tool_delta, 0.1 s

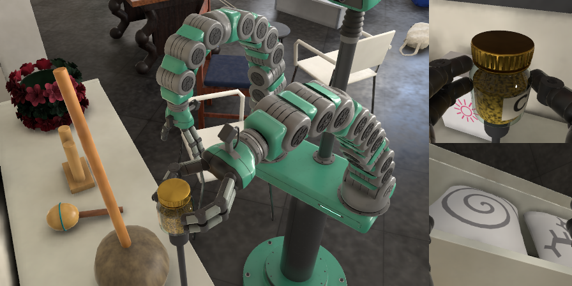R -110 815 954, 0 100 0, 77 0 -64, 126, tips 0 -75 146, 12 74 147, -12 74 147. L -63 472 412, -72 14 -67, -68 0 73, 52, tips 0 35 145, 12 -34 146, -12 -34 146. Camera 889, -1 64 76, 100 1 0

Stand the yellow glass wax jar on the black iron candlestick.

R500500500 L500500499500500500506t500504500i500496500m500496500
